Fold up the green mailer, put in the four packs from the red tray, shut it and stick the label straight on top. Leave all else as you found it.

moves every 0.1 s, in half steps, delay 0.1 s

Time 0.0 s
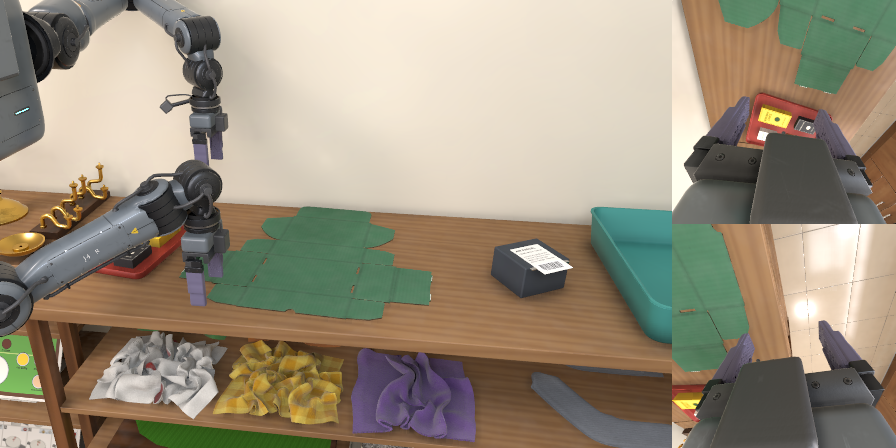C526 R442653488500600500488500401094e373626436 L429622575500600500488500401094e379527622

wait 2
Re513498485
Re521496477
Re523496479
Re523496483
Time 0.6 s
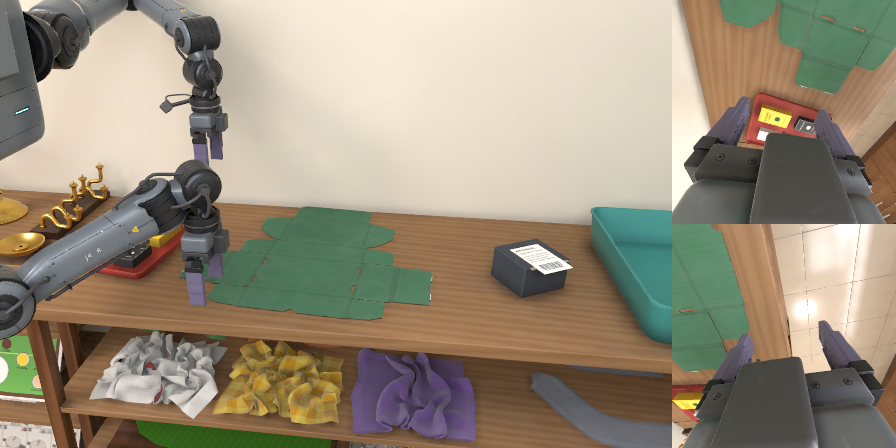C526 R442653488500600500488500401094e377625432 L429622575500600500488500401094e379527622

Re523494485
Re523492487
hold
hold
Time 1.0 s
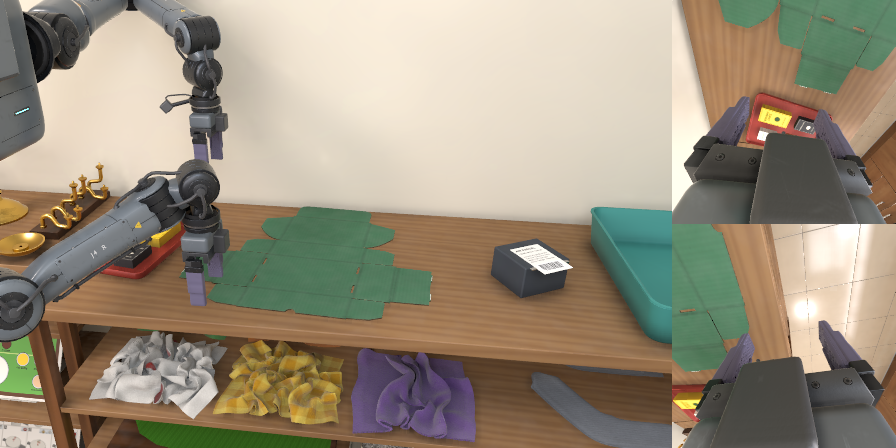C526 R442653488500600500488500401094e380624430 L429622575500600500488500401094e379527622

hold
hold
B502499504
B506497511
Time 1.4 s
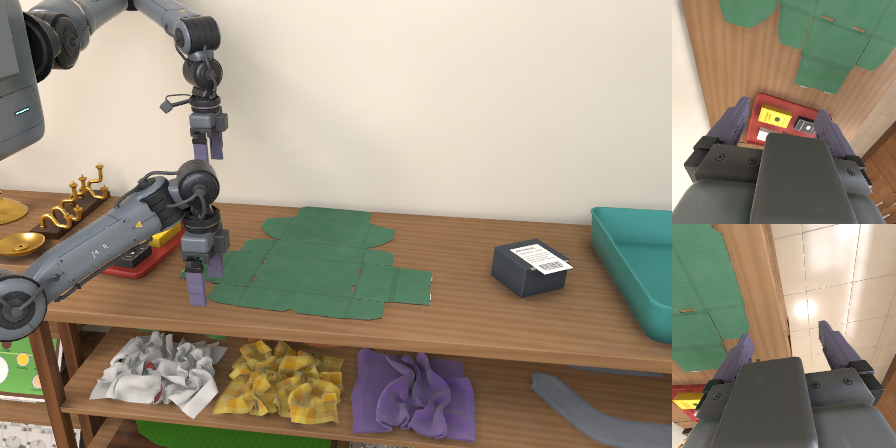C526 R442653488500600500489500401094e381624430 L428622575500600500489500401094e378527622

B510495518
B514492524
B518490531
B522489538
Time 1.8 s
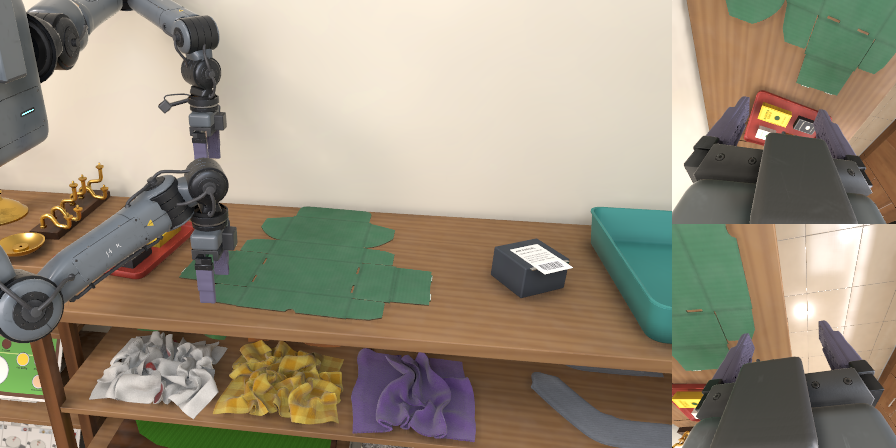C526 R447653492500600500496500400094e390624429 L427622577500600500496500400094e374527620

B526488544
B529486550
B532485555
B535483560
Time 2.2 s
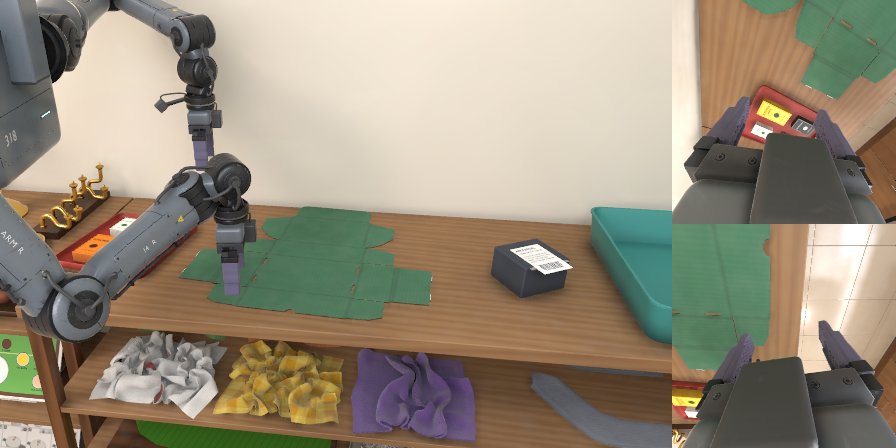C526 R455653499500600500509500400094e404624429 L424622581500600500509500400094e367527617

B538482565
B540481569
B542481572
B544480575
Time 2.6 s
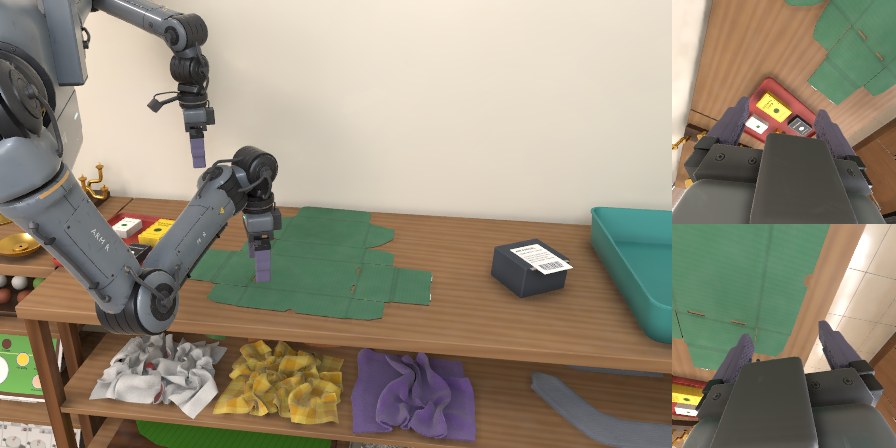C526 R467653513500600500532500405094e436624435 L418622587500600500532500405094e353527608

B546479578
B547479581
B548479582
B549478583
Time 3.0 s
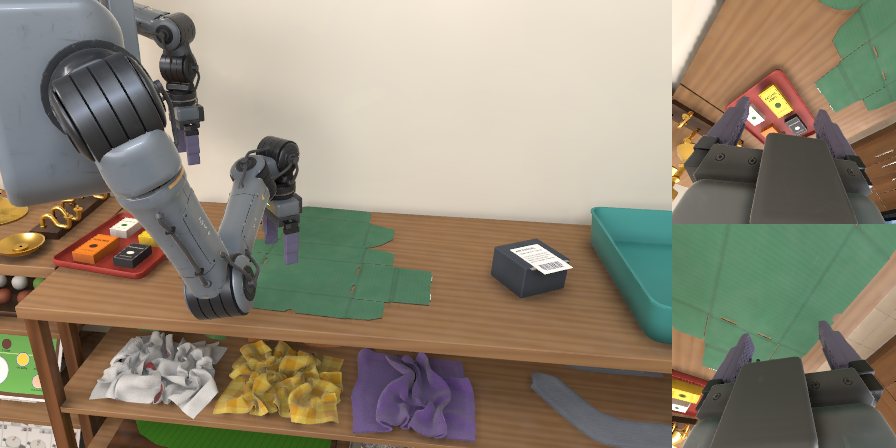C526 R475653532500600500554500416094e465624448 L410622591500600500554500416094e341527595

B549478583
B548479582
B547479582
B546479580
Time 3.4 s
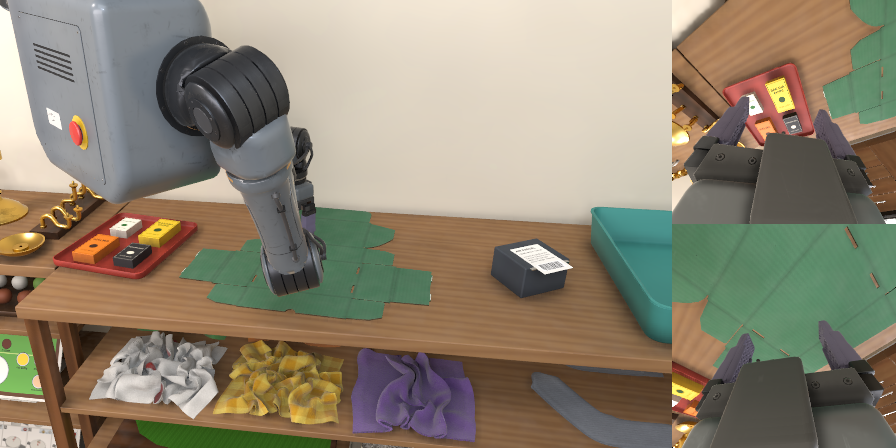C526 R479653552500600500573500432094e490624469 L400622593500600500574500432094e333527580

B546479578
B544480575
B542481572
B540482568
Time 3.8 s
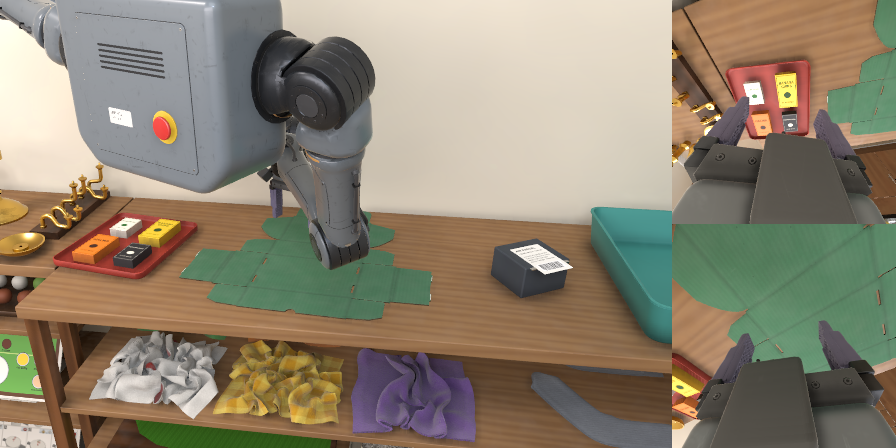C526 R478653571500600500587500451094e508624493 L392622593500600500587500451094e330527564

B537482563
B534483559
B531485554
B528487549
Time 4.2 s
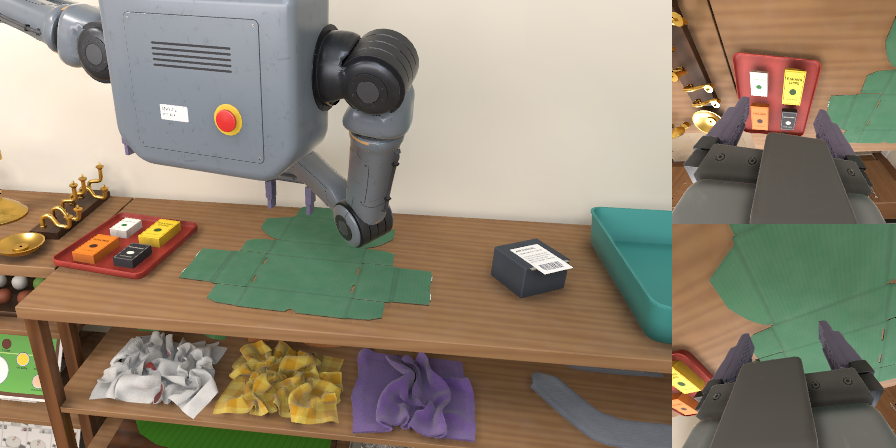C526 R474653586500600500595500468094e518624514 L386622591500600500595500468094e329527552

B524488542
B520490536
B517492529
B513493523
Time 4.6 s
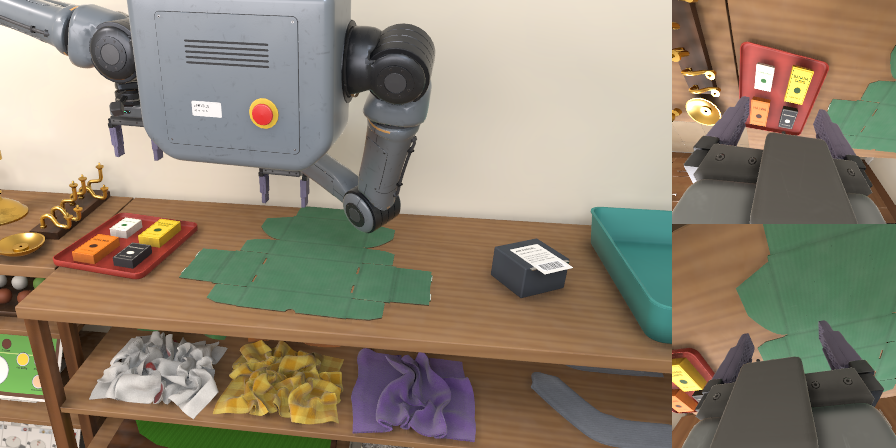C526 R469653594500600500598500479094e522624528 L381622589500600500598500479094e330527544

B509495516
B505497509
hold
hold
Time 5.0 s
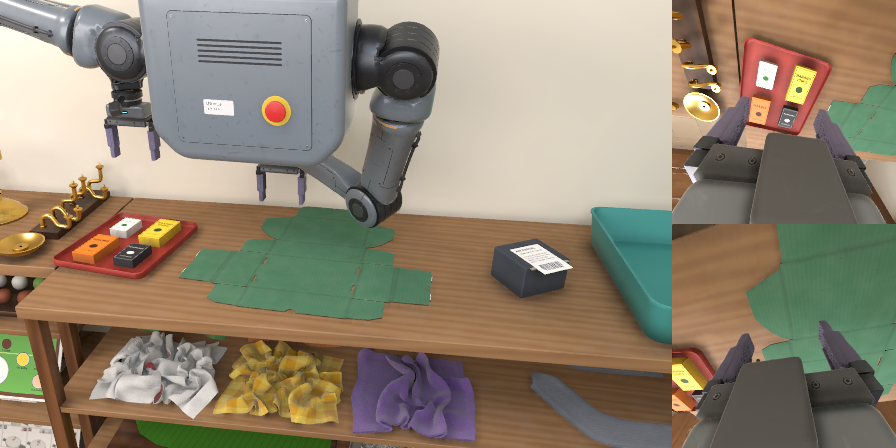C526 R468653597500600500598500482094e523624532 L380622589500600500598500482094e331527542

hold
hold
hold
R500498500 L500498500
R500492500e500492500 L500492500e500492500
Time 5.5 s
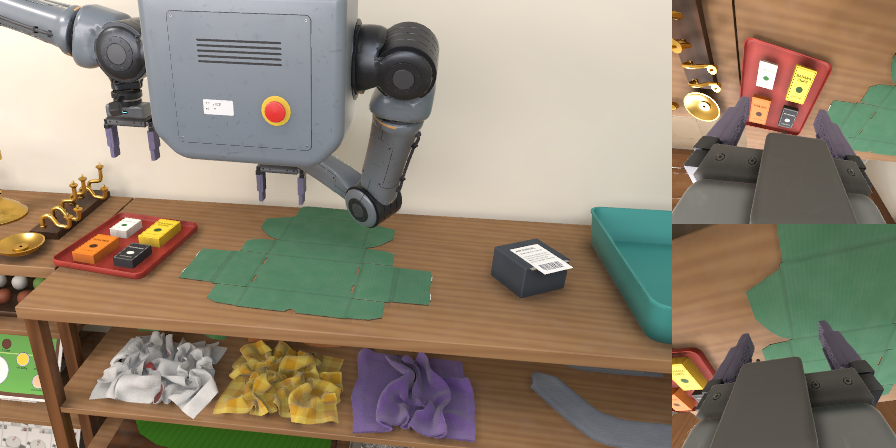C526 R468653596500600500598500482094e523624532 L380622589500600500598500482094e331527542

R500484500e500482500 L500484500e500482500
R500474500e500472500 L500474500e500474500
R500466500e500464500 L500464500e500466500
R500456500e500458500 L500456500e500458500
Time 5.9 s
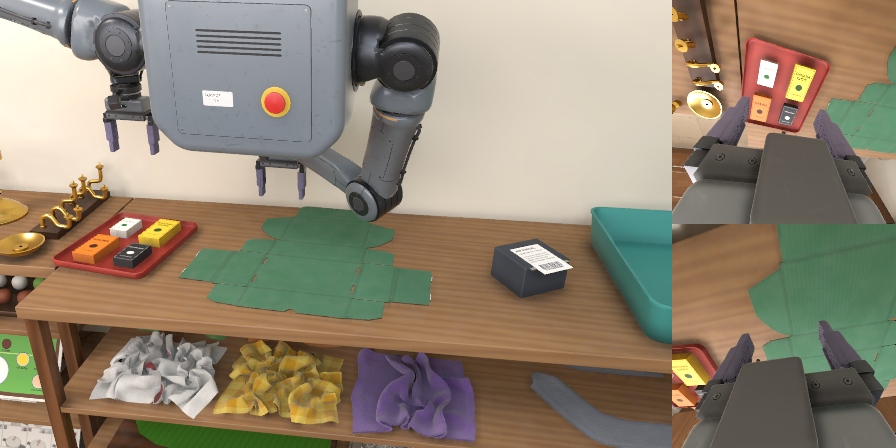C526 R468647596500600500598500482094e523618532 L380616589500600500598500482094e331521542

R500448500e500456502 L500450500e502452498
R500448500e500456504 L500448500e502450496
R500456500e500458502 L500454500e500456498
R500460500e500458500 L498460500e500460500
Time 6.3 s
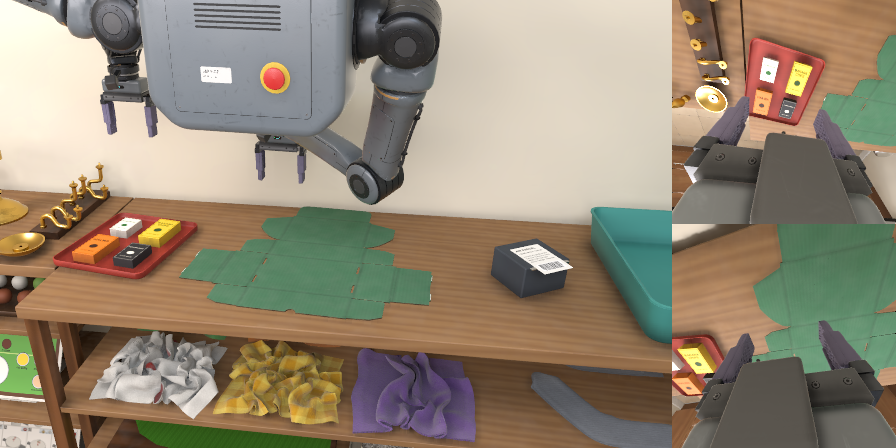C526 R468636596500600500598500482094e523609533 L380605589500600500598500482094e331511541

R500460500e498458500 L500462500e500460500
R500458500e498458500 L500458500e500458500
R500458500e500458500 L500458500e500458500
R500456500e500458500 L500456500e500456500
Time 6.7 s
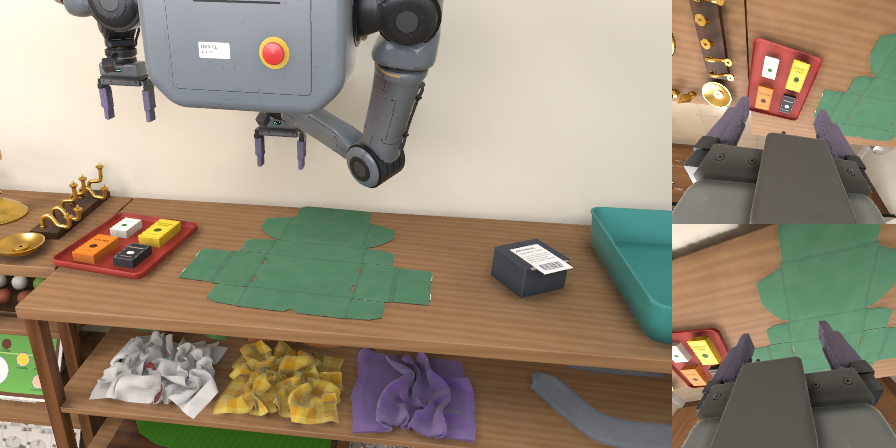C526 R468627596500600500598500482094e523599533 L380596589500600500598500482094e331501541

R500460500e500460500 L500460500e500460500
R500464500e498460500 L500464500e500462500
R500462500e500460500 L500462500e500460500
R500458500e500460500 L500458500e500458500
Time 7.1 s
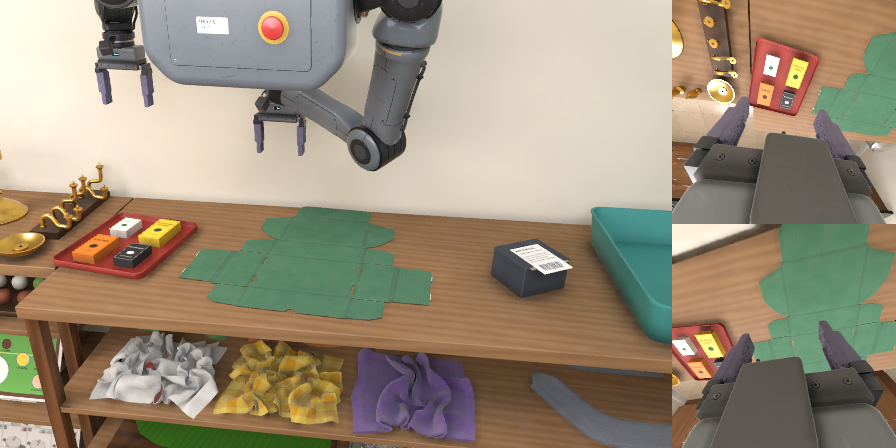C526 R468618596500600500598500482094e523590533 L380587589500600500598500482094e331492541

R500458500e500460500 L500458500e500460500
R500460500e500460500 L500460500e500460500
R500462500e500460500 L500462500e500462500
R500460500e500460500 L500460500e500460500
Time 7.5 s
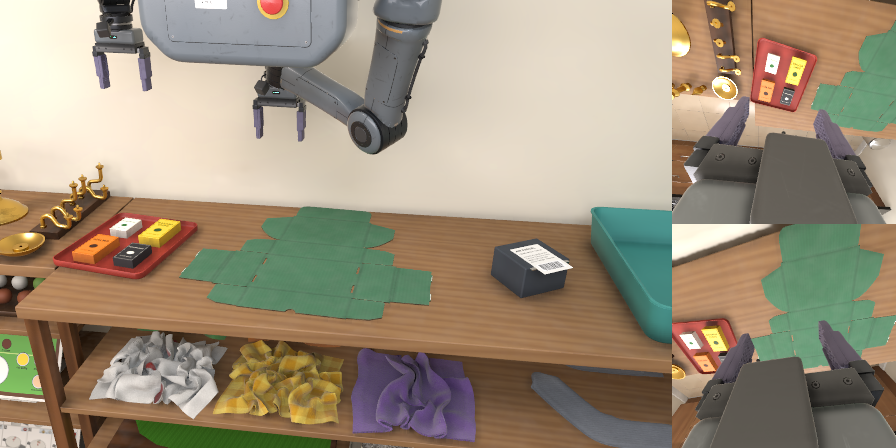C526 R468610596500600500598500482094e523584533 L380579589500600500598500482094e331486541

R500460500e500460500 L500462500e500460500
R500462500e498460500 L500462500e500460500
R500462500e498460498 L500462500e500462500
R500464500e498460498 L500464500e500464500
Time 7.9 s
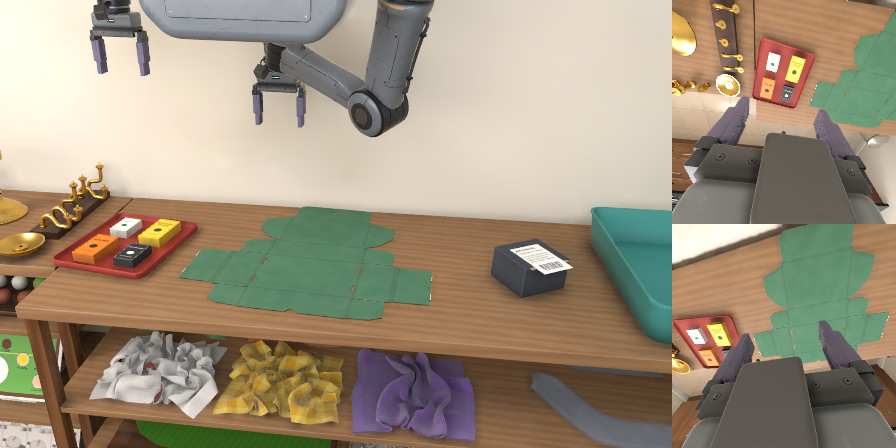C526 R468602596500600500598500482094e523575533 L380571589500600500598500482094e331477541

R500470500e498462496 L500470500e498468502
R500480500e500470496 L500480500e498476502
R500490500 L500490500
hold
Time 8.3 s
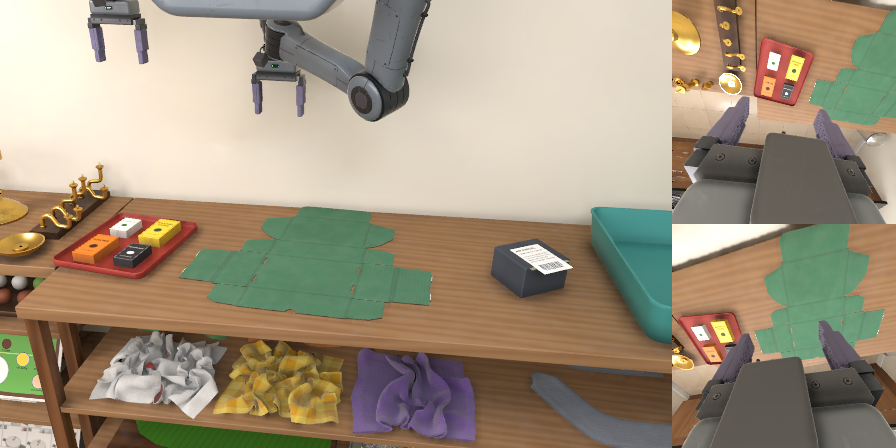C526 R468596597500600500598500482094e523566532 L380565589500600500598500482094e331469542

hold
hold
hold
R502500498500500500496 L500498500500500500460
R514508491 L500498500500500500460
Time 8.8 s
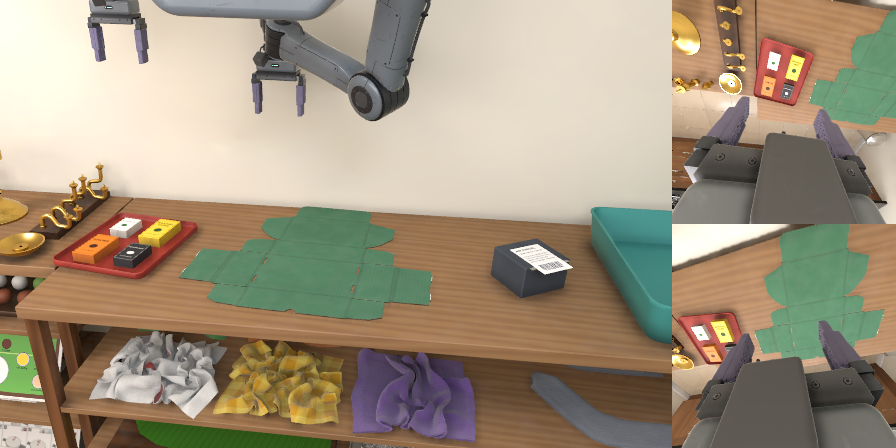C526 R468596596500600500598500482094e523567532 L380565589500600500598500482094e331469542

R529518483500500500485 L500500500500500500460
R551532472
R566544463500500500480
R574550458 L500500498500500500460
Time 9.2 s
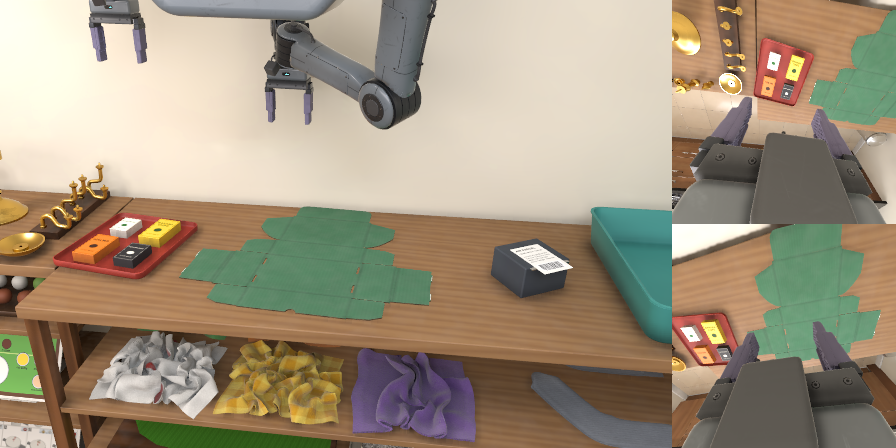C526 R479603591500600500598500482068e531570523 L380565589500600500598500482073e331469542

R576550456500500500489 L500498500500500500460
R576550456 L500498500500500500460
R576550456500500500490 L500500500500500500460
R576550456 L500500500500500500470
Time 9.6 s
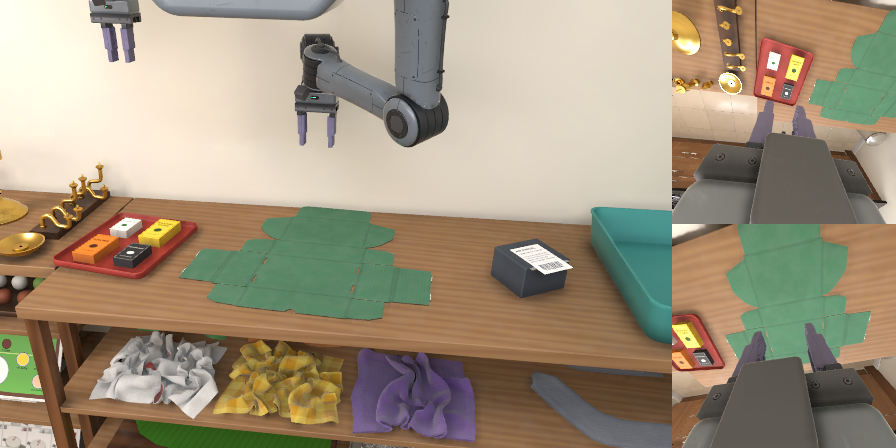C526 R493612582500600500598500482051e539573511 L380565589500600500598500482023e331469542

R576550456500500498489
R576550458
R576550458500502500489
R576550456
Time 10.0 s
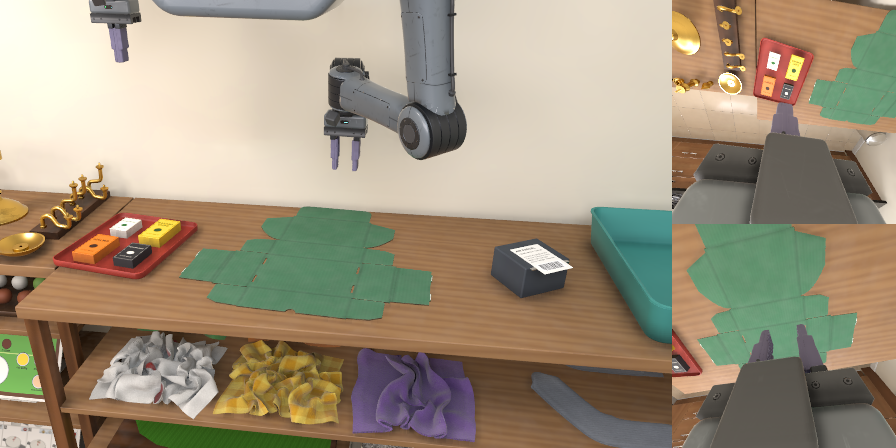C526 R510624573500600500598500482030e544573494 L380565589500600500598500482000e331469542

R574550456500500500490
R574550458
R576550458500500498492
R576548458
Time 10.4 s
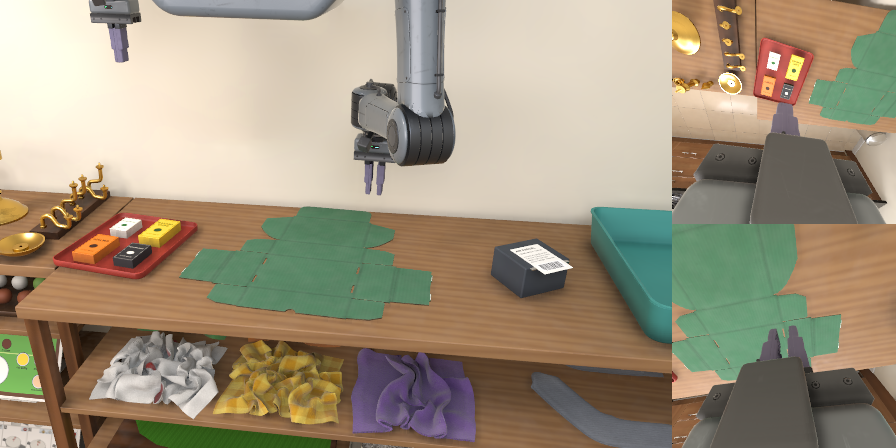C526 R529636562499600500598501482004e534571474 L380565589500600500598500482000e331469542

R572546461500500498495
R555538467
R537524480
R518512491
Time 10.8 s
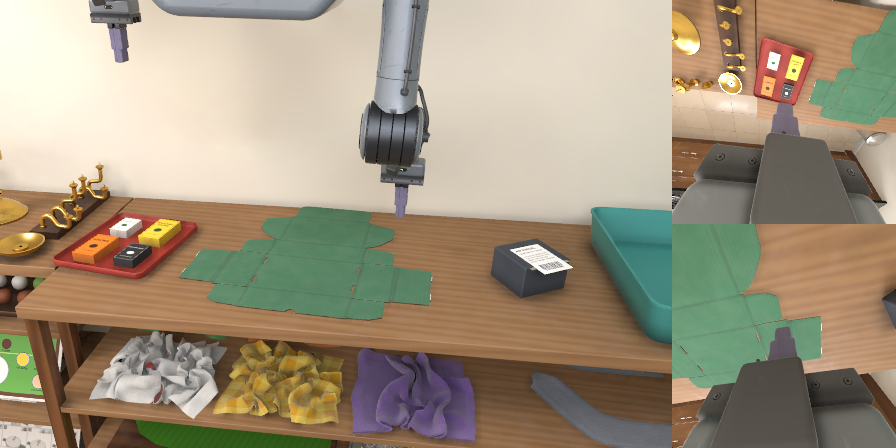C526 R542644555500600500598500482000e523569470 L380565589500600500598500482000e331469542

hold
R500500500
hold
hold
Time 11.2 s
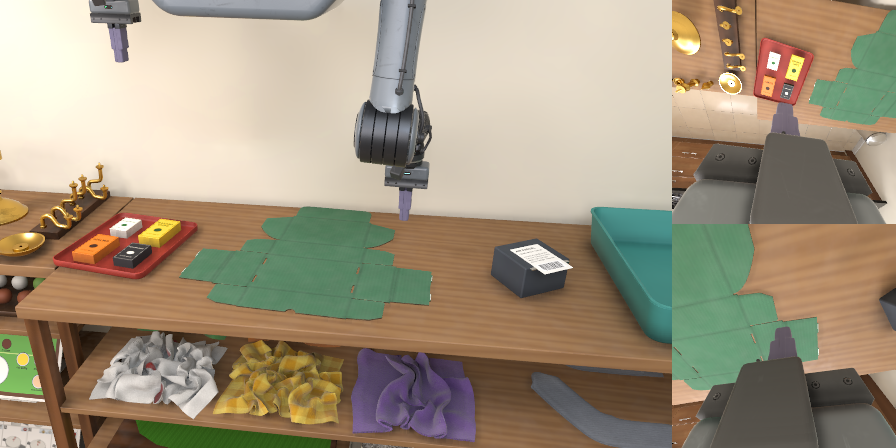C526 R542645554500600500598500482000e522569470 L380565589500600500598500482000e331469542

L502502502
L508506506502502498500
L515512511506506494500
L521518517508508492500
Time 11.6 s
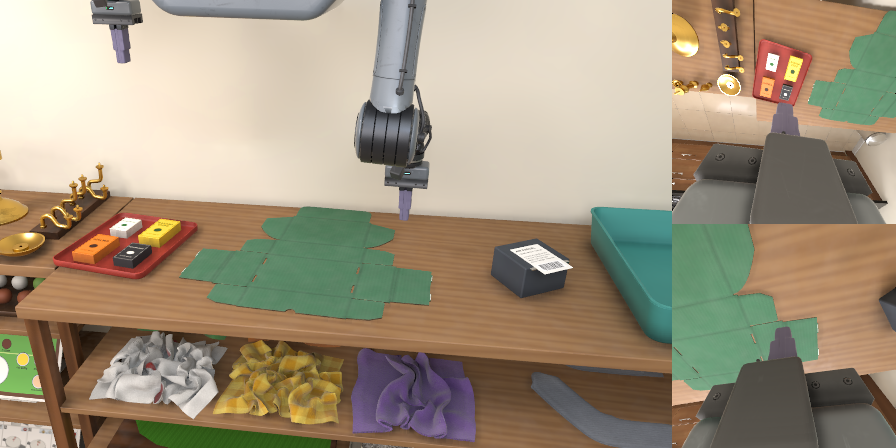C526 R542645554500600500598500482000e522569470 L382566590502600502598498480000e330471542

L527522525510510490500
L533528530511512487500
L540532534515512485500
L546534538519512483500
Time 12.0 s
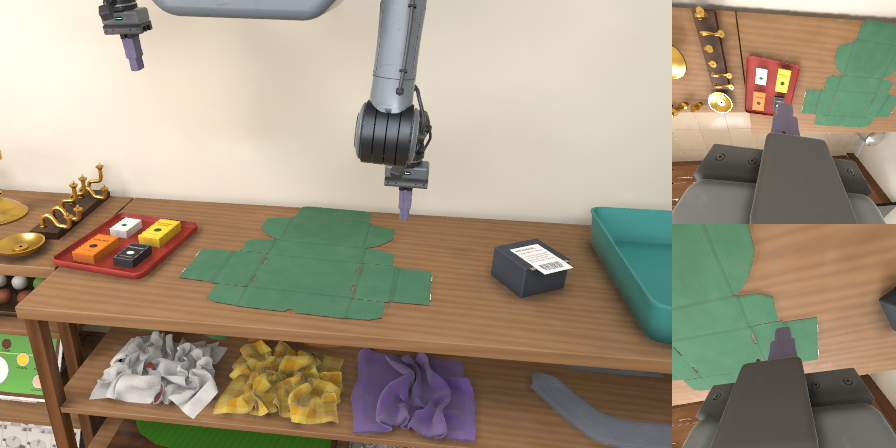C526 R542645554500600500598500482000e522569470 L389572596512599510595491471000e329481543

L550536544521512483500
L554538545523510483500
L554540545525508483500
L552540548525506487500
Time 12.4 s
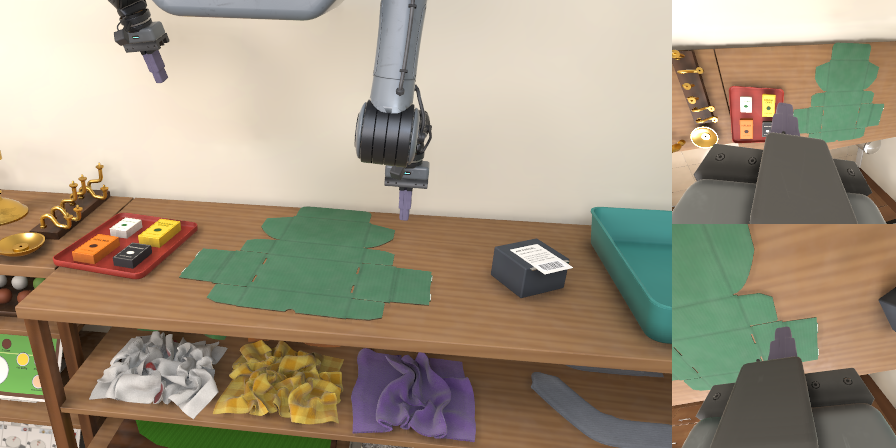C526 R542645554500600500598500482000e523569470 L400581606526593525591485462000e329498541

L550542550525504489500
L548544546528500491500e519594479
L538546542526496495500e525592473
L534550534522492497500e533596468
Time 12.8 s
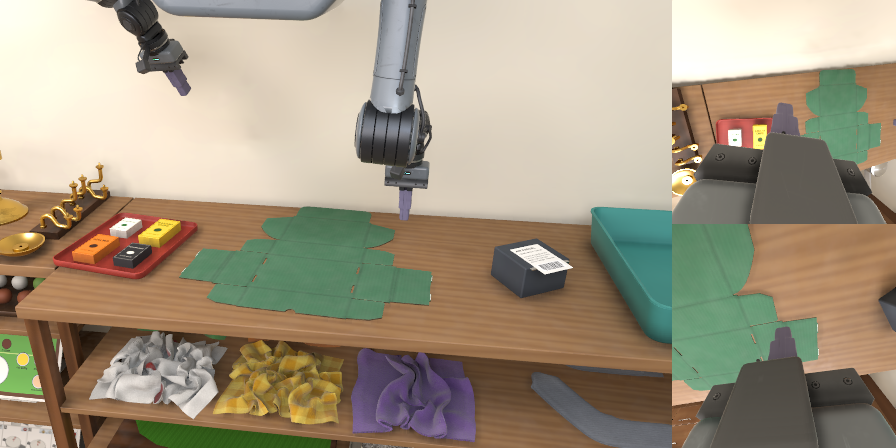C526 R542645555500600500598500482000e523569470 L410589615532586540590486458000e331515538

L529554529518488501500e538596464
L523560519514486505500e548596460
L518564509510484508500e554590455
L516568495504484510500e560584453
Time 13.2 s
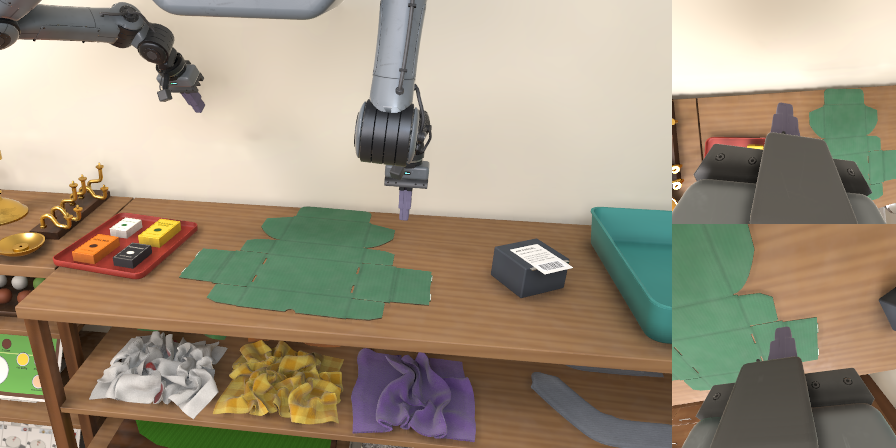C526 R542645555500600500598500482000e522569470 L416603621525580554594493466000e343541529

L515572481497484512500e566578451
L517576469491484514500e572572451
L518576457487484515500e574564450
L521574445481486513500e576556450
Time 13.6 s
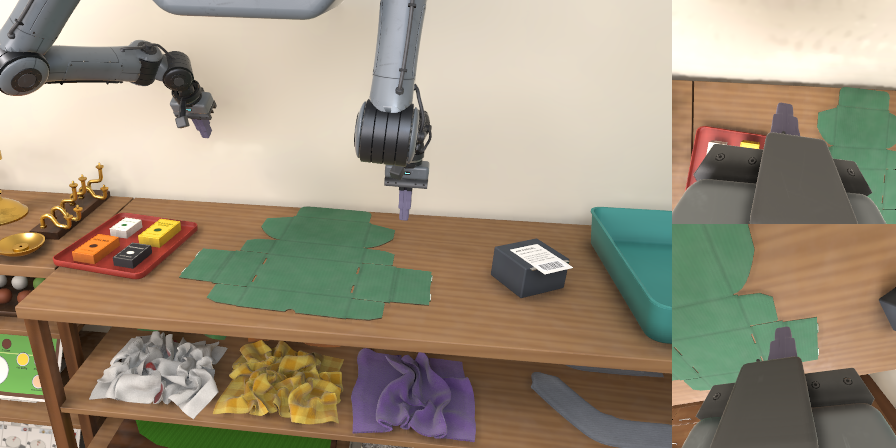C526 R542645554500600500598500482000e522569470 L420620614511586551598501478000e359557518

L525568439477490513500e576548454
L531562432475492511500e574540456
L535558426472494507500e572532459
L538552424472496505500e570524461
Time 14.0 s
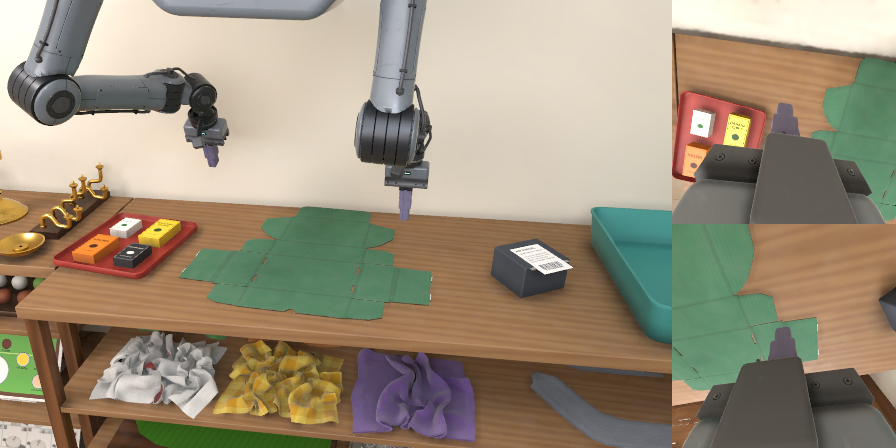C526 R542645554500600500598500482000e522569470 L427634599501594533599505483000e376566508

L539542426472498505500e564518465
L541534428472500503500e559514471
L539528434474500501500e553512473
L535522442478502499500e547508478
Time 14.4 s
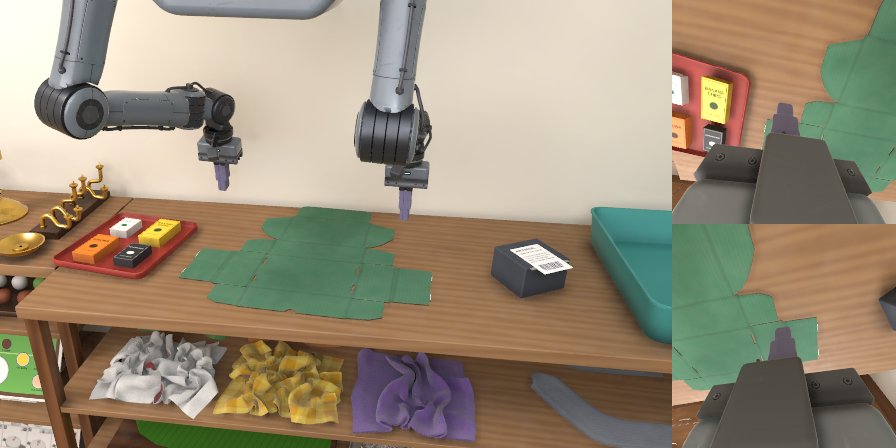C526 R542645554500600500598500482000e522569470 L435642584499599513599503483000e389570501

L532516450482502499500e539504480
L526510461486502499500e531502486
L521506469488500499500e524502491
L511504481492500500500e516502495
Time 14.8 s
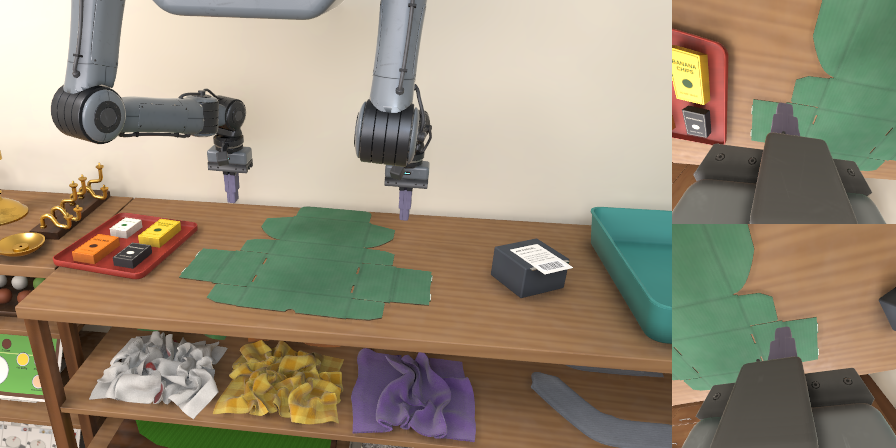C526 R542645554500600500598500482000e522569470 L441645574500600501598500482000e396570498

L506502494
L502500498
hold
hold
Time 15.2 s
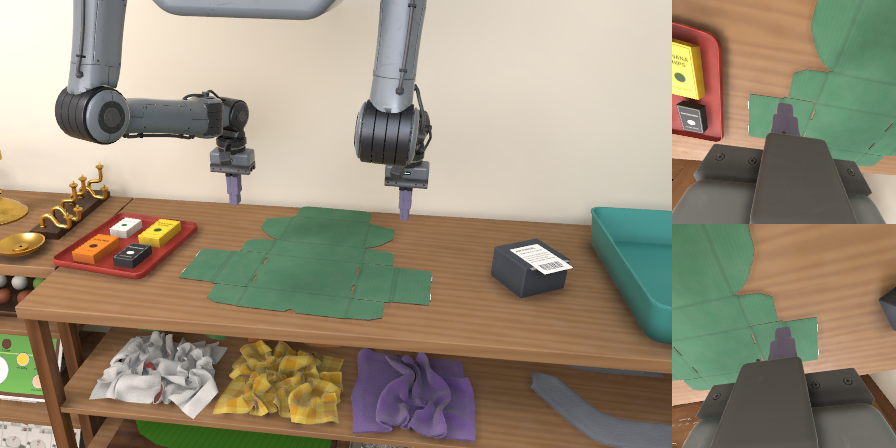C526 R542645554500600500598500482000e522569470 L442645573500600500598500482000e397570497

R500502500 L500502500
R500516500 L500516500
R500534500 L498534500
R498560502 L498560502
R498580504 L500580500
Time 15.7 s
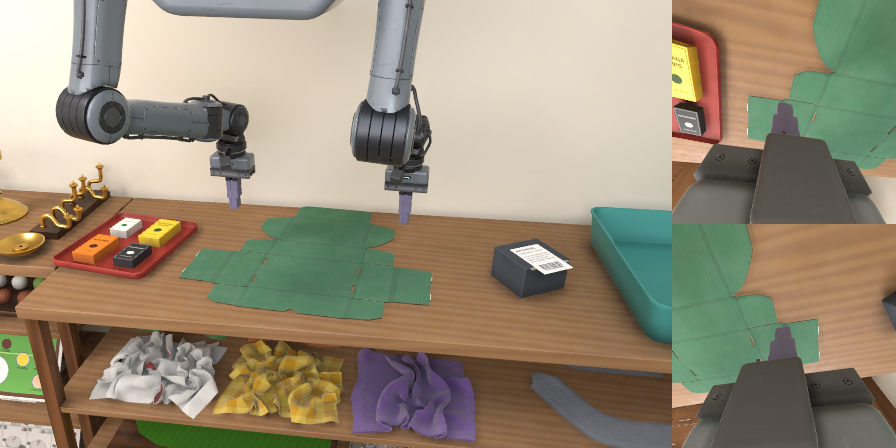C526 R543649554500600500598500482000e520569471 L442649573500600500598500482000e397571498

R498588502e468506544 L500588500
R500584500e478506543 L498584500
R498562500 L498562502
R502540500 L500540500
